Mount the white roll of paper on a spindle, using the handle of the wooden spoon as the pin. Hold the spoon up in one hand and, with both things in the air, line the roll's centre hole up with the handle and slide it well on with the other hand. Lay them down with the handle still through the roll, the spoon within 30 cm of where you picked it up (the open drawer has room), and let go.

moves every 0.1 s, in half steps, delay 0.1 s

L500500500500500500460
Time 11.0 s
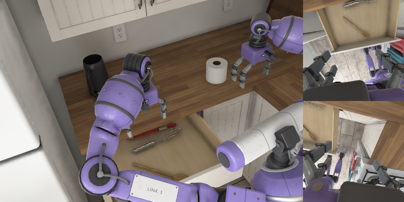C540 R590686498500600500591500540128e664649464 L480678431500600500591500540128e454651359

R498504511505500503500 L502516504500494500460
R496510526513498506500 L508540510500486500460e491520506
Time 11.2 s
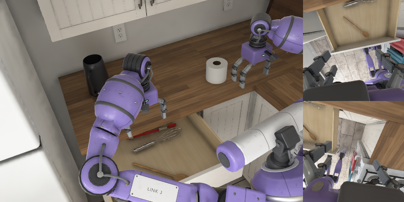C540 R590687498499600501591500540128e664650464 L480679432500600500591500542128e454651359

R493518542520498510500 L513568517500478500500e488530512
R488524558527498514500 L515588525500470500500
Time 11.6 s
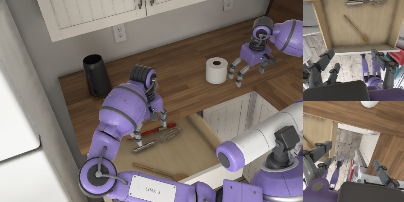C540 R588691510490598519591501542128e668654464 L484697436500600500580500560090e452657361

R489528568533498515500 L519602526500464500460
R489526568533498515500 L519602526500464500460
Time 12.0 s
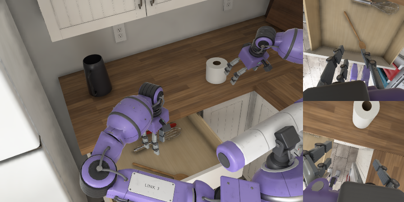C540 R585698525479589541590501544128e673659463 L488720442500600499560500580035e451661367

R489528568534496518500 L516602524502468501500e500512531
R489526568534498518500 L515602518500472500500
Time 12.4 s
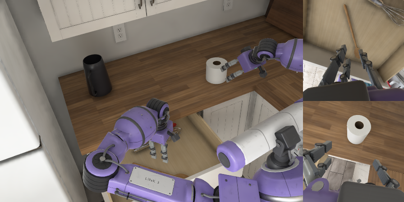C540 R583703540468573561589501546128e677664462 L491742446500600499543501590036e451666374

R478530559532496517500 L504604505502492501500
R477530554530498516500 L502598501e499530525
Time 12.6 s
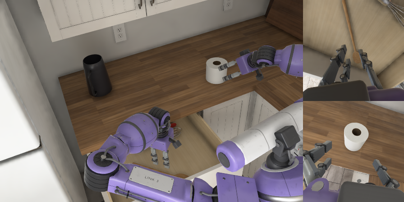C540 R580707548462561570588501548128e677666463 L492757447500600499539501592036e450670377

R478526543525498513500 L499580502e499524518
R482518529518498509500 L499556502e498516511
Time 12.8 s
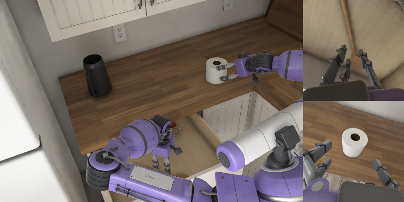C540 R578710552459555573588500548128e676669465 L492763447500600500539500592036e450673380

R489510514511498505500 L498532499e500508507
hold
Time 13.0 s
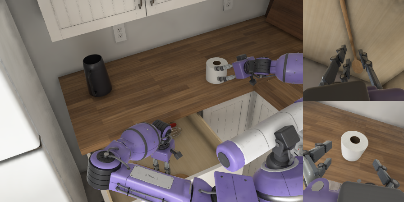C540 R577711554458550576587499549128e675670465 L491768447500600500539500592036e451674381

hold
hold
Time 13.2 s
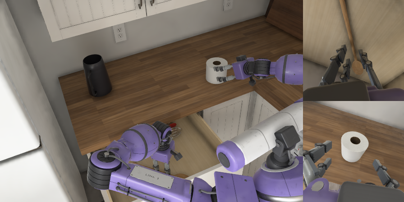C540 R577711554458550576587500549128e675670465 L491767447500600500539500592036e451674381

L500500500
R497504505 L500502500
R489514522 L502508501
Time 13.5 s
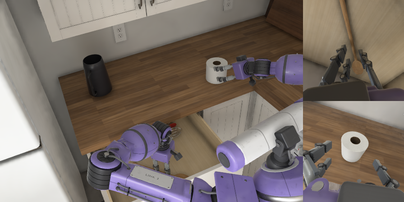C540 R576711554458550576587500549128e675670466 L491768447500600500539500592036e450674381

R479526539e467504524 L502512501
R472534551 L500514500
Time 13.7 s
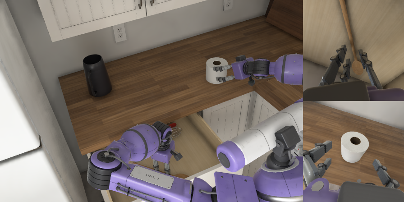C540 R575713557458550576587500549128e672671468 L492768447500600500539500592036e451675381

R468534556 L500514500501502498500
R468538556499500502500 L500514500
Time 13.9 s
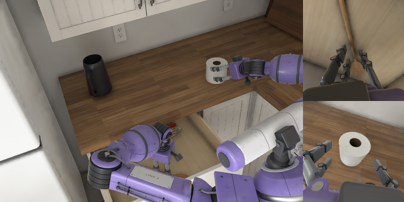C540 R572717563458550575587500549128e666672472 L492770447500600500540500592036e450675381

R471536552 L499514502
R476530544 L502514501
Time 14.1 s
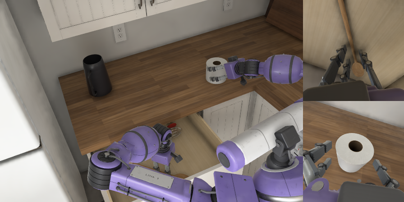C540 R567722570457550575587501549128e661675475 L492772447500600500540500592036e450676382

R483520532 L502512501
R491510515
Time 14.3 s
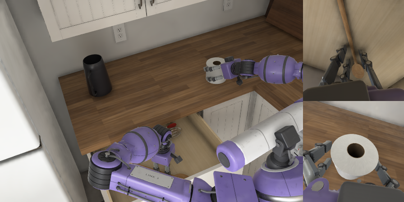C540 R565724574457550575587501549128e657676477 L492773447500600500540500592036e451677382

L500502500
hold
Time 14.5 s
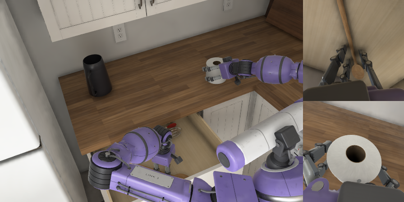C540 R565725574457550575587501549128e657677477 L492773447500600500540500592036e451677382

R502500501500500500468 L500502500500502500464
hold
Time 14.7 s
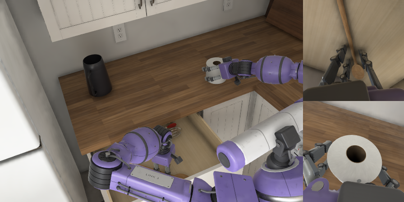C540 R565725574457550575587501549128e657677477 L492773447500600500541500591036e451677383

R500500500
hold
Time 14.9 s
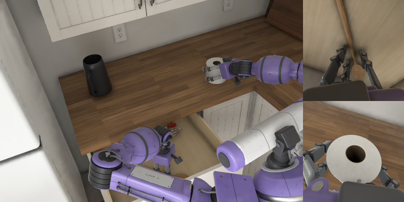C540 R565725575457550575587501549127e657677477 L492773447500600500541500591033e451677383

L500502500
hold
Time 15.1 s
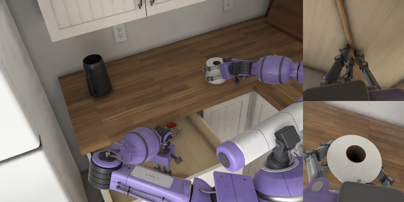C540 R565725574457550575587501549109e657677477 L492774447500600500541500591010e451677383

hold
hold
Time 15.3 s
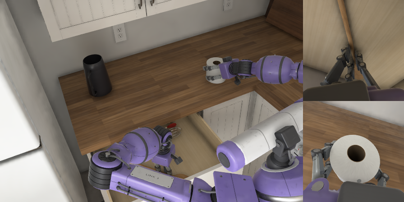C540 R565724574457550575587501549098e657677477 L492774447500600500541500591010e450677382

R500502500500500500495
hold
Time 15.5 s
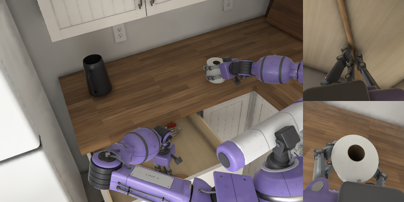C540 R565724574457550575587501549098e657677477 L492774447500600500541499591010e450677382

hold
hold
hold
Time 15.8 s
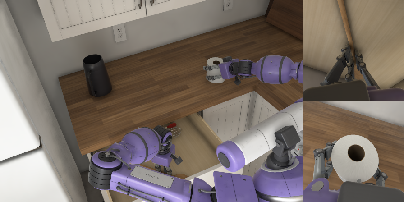C540 R565724574457550575587501549097e657677477 L492774447500600500541499591010e450677382

R499502502500500500508
hold
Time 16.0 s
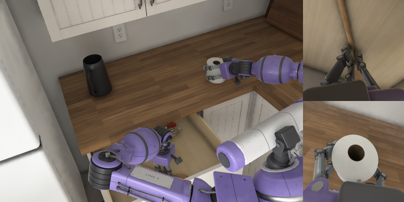C540 R565724574457550575587501549096e657677477 L492774447500600500541499591010e450677382

hold
R500484500 L500476500
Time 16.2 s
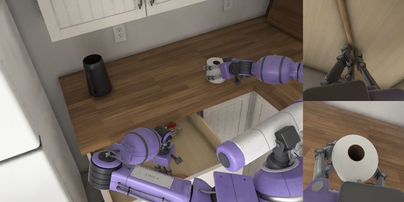C540 R565724574457550575587501549097e657677477 L492774447500600500541499591010e450677382

R497466498498502499500 L502446501
R492456486487504502500e490464497 L505420503
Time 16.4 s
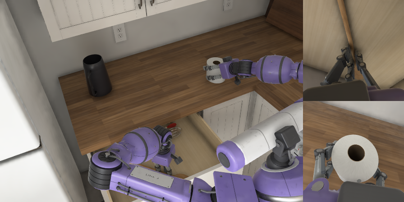C540 R565723575457550575587501549097e657675477 L492770447500600501541499591010e450675381

R486462473477506503500 L508406502498504499500
R481466470473508502500 L510398503498506499500
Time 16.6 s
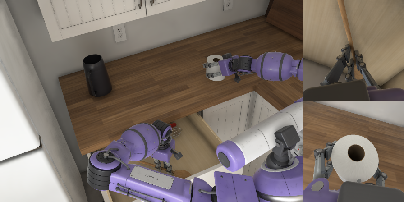C540 R564717572459556572588506547097e656671477 L493758448500600501542499591010e451671379

R480474467471508501500 L511396505500506500500e509458489
R479478466470508503500 L513396506499510502500
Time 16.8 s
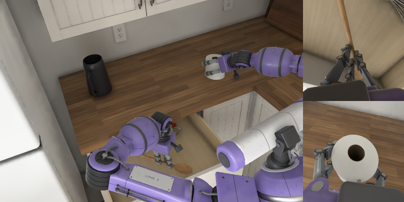C540 R562715569460562568589510544097e653668477 L494749448501600501543499590010e451667377

R478484463472508504500 L513400506499516502500
R477490460473508502500 L515424507500524500500
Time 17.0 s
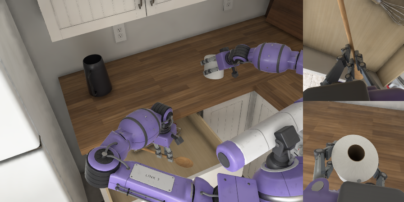C540 R560713565461568562591516539097e651666477 L495738449500600501548499588010e452663377

R477494460471508501500 L514450508500532500500
R476496459470508503500 L512470507500536500500
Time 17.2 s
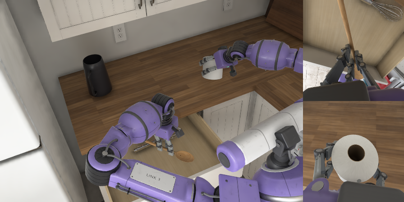C540 R556712559463576554592522534097e648665478 L497729449500600501559499581010e453662377

R476498459470508503500 L512480507500536500500
R477496458472506504500 L513482506500536500500
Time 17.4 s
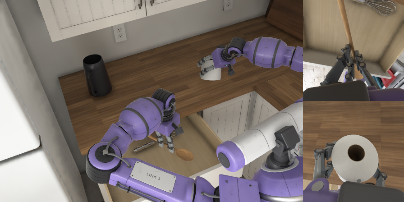C540 R554712555463581546592526528097e646664478 L498727450500600501570499572010e453661378

R477496458472506504500 L513482506502536501500e506490509
R477498458471508501500 L513482506502536501500e506490509
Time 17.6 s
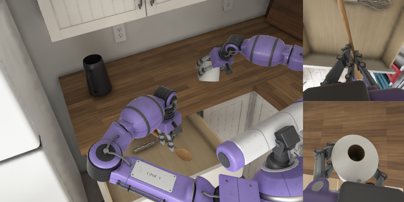C540 R551711550463585538593530523097e643664479 L500725451500600501579499561010e454661379

R476498459471508501500 L513482506500536500500e505492510
R476496459472508504500 L511484505500536500500
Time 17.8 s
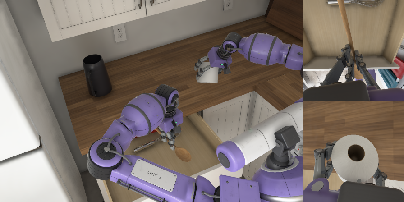C540 R549711547464588532593532518097e640663479 L501723451500600501585499553010e455660380

R476498459472508504500 L513484506502536501500
R477498458470508503500 L513482506502536501500
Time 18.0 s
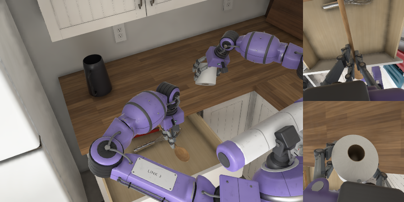C540 R547711542463590523593535511097e637663480 L502722452500600501592499540010e455659381

R477498458471508501500 L513482506500536500500
R476498459473508502500 L513482506500536500500
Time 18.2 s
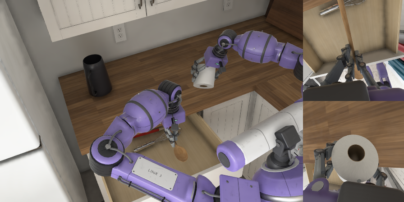C540 R544710538463592514593537504097e634663480 L504720453500600502596500527010e455659382

R476500459472508504500e475498503 L511482505500536500500
R477500458470506503500 L513482506502536501500e506490506
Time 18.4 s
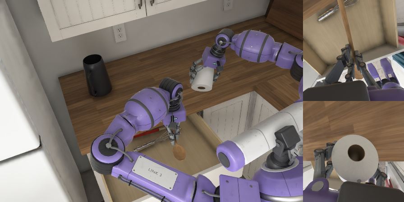C540 R541710533462592506593538498097e632663480 L505718453500600502599500514010e456659384

R477502458470506503500 L513482506502534501500
R477506458472508504500 L513482506502534501500
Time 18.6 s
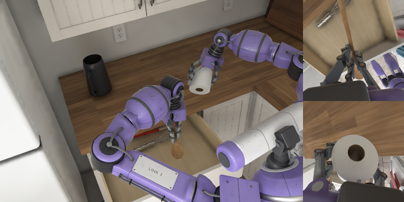C540 R539710528461592496592538491097e629664481 L506716454500600502600500500010e457658384

R477510460473508502500 L510482506500536500500
R478508459473508502500 L510484506500534500500
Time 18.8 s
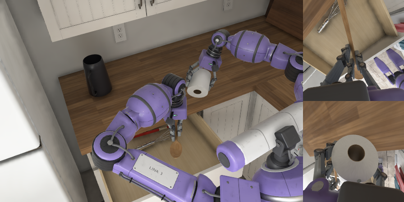C540 R535712523460590485591538482097e627665481 L508713455500600503599500483010e457658386

R478508459472508504500 L511484505500530500500
R483510462475506503500 L510488503500524500500
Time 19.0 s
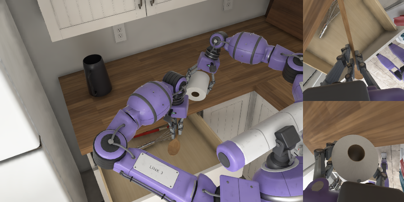C540 R534712519459589479590537477097e626667482 L509712455501600503597500474010e458657387

R489512468477506503500 L506492501500516500500
R491510476483504501500 L502496501500508500500
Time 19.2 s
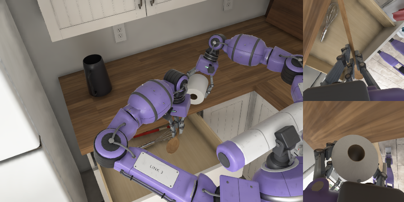C540 R532714514457585471589535470097e626669482 L510711455501600503594500465010e458657387

R493506484487502502500
L500500500
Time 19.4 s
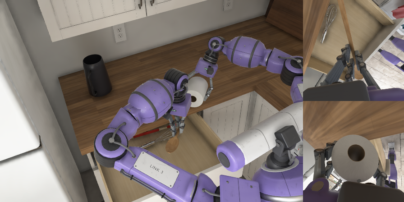C540 R531715513456583467588534468097e626670483 L510710455501600503593500464010e458657387

R499500497
hold
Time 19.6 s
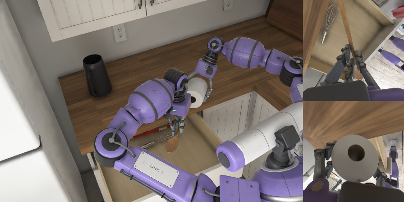C540 R531715512456583466588534468097e626670483 L510710455501600503593500464010e458657387

hold
R495502485
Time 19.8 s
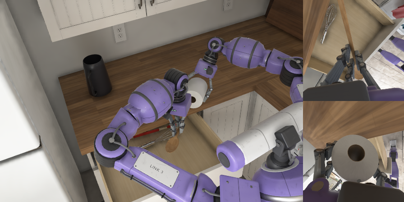C540 R531715512456583467588534468097e626670483 L510710455501600503593500464010e458657387

R487504471
R484504460
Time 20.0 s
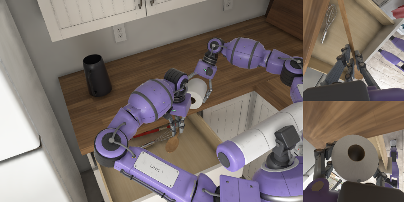C540 R529715509456583467588534468097e626670483 L510710455501600503593500464010e458657387

R481504454
R479506443e512488496
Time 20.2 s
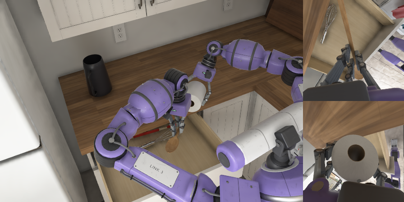C540 R527716504456583467588534468097e628670483 L510710455501600503593500464010e458657387

R475506433
R474506428
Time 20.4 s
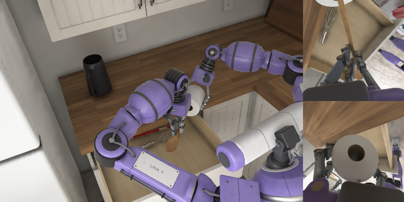C540 R525717497456583467588534468097e629668482 L510711455501600502593500464010e458658387

R472506427
R473508430
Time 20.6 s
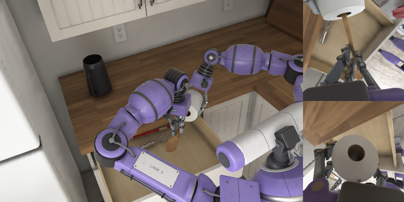C540 R521718487456583467588534468097e629668482 L510710455501600503593500464010e458658387

R476506436
R482504449
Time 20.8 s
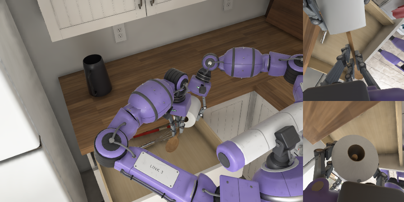C540 R519718482456583467588534467097e628667482 L510710455501600503593500464010e458658388

R487502464
R493502481
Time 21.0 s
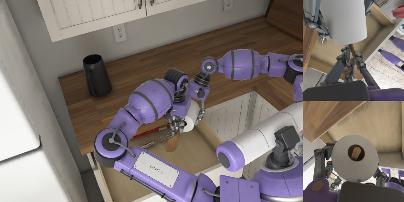C540 R517719477456583467588534468097e627667482 L510710455501600503593500464010e458658387

hold
hold
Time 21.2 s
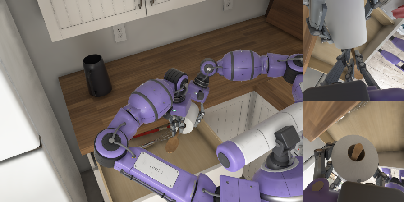C540 R517719477456583467588534468097e627667482 L510710455501600503593500464010e458658387

hold
R500500500500500500531
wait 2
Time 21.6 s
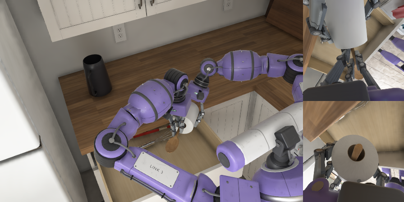C540 R517719477456583467588534468097e627667482 L510710455501600503593500464010e458658387

hold
hold
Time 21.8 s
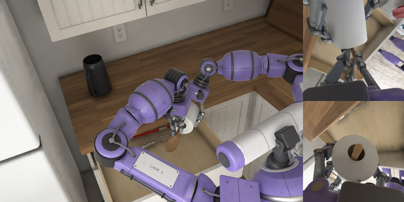C540 R517719477456583467588534468114e627667482 L510711455501600502593500464010e458658388

hold
hold
